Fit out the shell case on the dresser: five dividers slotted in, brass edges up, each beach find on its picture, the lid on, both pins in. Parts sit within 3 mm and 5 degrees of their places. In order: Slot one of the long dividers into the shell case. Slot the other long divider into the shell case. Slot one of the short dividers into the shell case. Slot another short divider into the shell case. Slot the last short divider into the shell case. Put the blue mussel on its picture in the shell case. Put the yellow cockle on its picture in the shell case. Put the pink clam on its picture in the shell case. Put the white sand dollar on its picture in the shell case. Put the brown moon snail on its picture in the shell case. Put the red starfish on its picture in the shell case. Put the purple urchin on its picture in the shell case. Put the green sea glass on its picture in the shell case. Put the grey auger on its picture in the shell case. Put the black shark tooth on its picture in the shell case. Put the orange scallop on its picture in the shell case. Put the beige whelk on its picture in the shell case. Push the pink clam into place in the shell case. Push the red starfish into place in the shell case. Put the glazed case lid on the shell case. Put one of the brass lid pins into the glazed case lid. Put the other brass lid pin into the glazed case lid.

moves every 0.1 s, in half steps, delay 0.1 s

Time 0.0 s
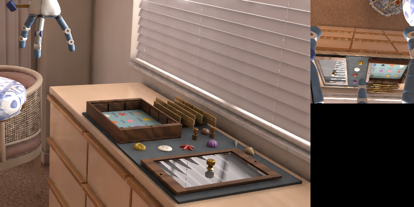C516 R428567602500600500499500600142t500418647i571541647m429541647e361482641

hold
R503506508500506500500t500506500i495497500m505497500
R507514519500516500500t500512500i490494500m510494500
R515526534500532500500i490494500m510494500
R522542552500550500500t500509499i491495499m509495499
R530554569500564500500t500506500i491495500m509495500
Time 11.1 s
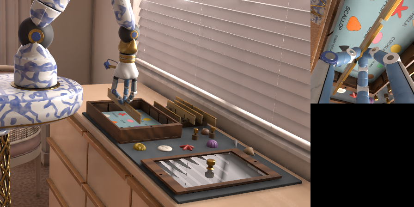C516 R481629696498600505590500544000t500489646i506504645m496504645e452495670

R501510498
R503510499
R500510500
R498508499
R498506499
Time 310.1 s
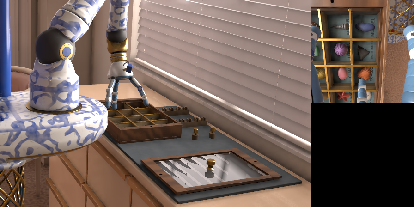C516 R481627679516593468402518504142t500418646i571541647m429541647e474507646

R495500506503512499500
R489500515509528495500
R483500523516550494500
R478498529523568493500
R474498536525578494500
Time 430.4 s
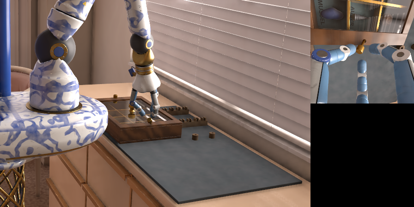C516 R504626657516596524599483501028t500478646i519511646m481510646e472492617

R499510493518514495500
R501522503510506498500
R502528505
R504526506
R503516504
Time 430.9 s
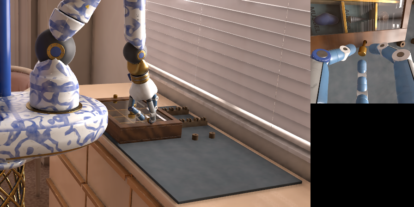C516 R504630657521592533598481490028t500478646i519511646m481510646e478495613

R502504501
hold
hold
Rt500502500i498499500m501500500
Rt500504500i496498500m503499500
hold
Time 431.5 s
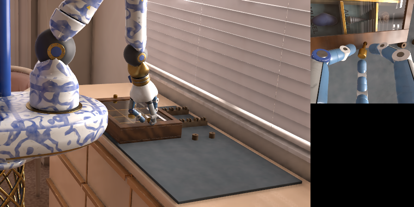C516 R505631657521592533598481490027t500479646i519511646m481510646e480496614

Rt500504500i496498500m503499500
Rt500504500i496498500m503498500
Rt500504500i496498500m503498500
Rt500504500i496498500m503498500
Rt500504500i496498500m503498500
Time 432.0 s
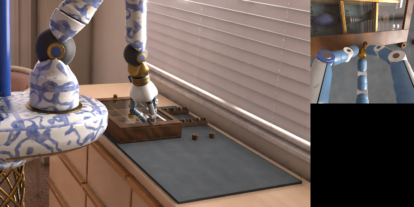C516 R505631657521592533598481490016t500485646i513508647m485509646e480496614

Rt500499500i499500500m500501500
Rt500503498i495497497m505497497
Rt500507496i490494493m510494494
Rt500510495i487492492m513492493
hold
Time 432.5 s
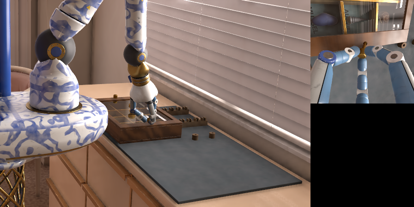C516 R505631657521592533598481490012t500487646i511506646m486508646e480496614

Rm512494494
hold
hold
R497492496i489494494
R496484494
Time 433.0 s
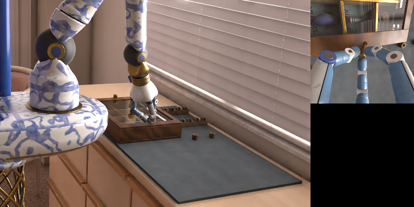C516 R505631657521592533598481490011t500487646i511506646m487508645e480496614

R498480495
R502482496497500501500
R501486498494500504500
R498488499489500508500
R499490502484500510500
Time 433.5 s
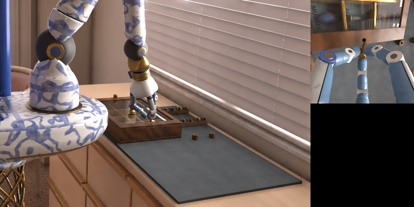C516 R504627656520593531598482490011t500487646i511506646m487508645e475493612

R502492505481500513500
R506494507480500515500
R506492505478500514500
R504492506479500512500
R504492506479500512500
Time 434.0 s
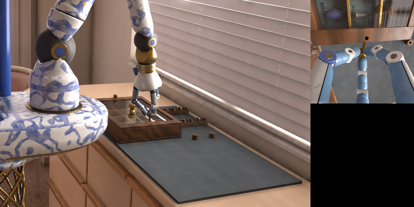C516 R504625656509599515599492493011t500487646i511506646m487508645e471492619

R505494504482502511500e509512518
R503496504487502509500i488495494m511492494
R501498503493500506500
hold
hold
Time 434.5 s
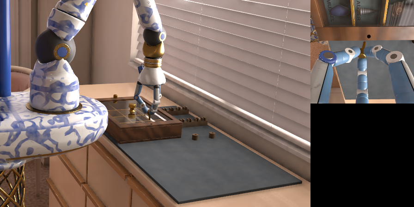C516 R505624657500600500600500493011t500487646i510506646m486507646e472494624

hold
R500484500
R500474500
R502500505
R506532511
